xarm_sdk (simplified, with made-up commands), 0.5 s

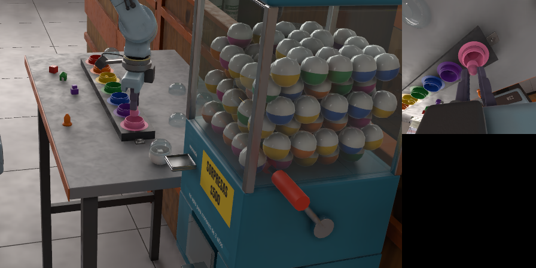R 503 -38 79, 0 0 -100, -43 -90 0, 14. Base. Camera 111 -1442 703, 34 83 -43, 94 -34 8
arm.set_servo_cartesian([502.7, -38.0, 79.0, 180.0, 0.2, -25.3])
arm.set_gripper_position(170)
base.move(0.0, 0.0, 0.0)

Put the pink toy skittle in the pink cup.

arm.set_servo_cartesian([503.2, -41.2, 75.1, 179.6, 0.1, -25.3])
arm.set_gripper_position(139)
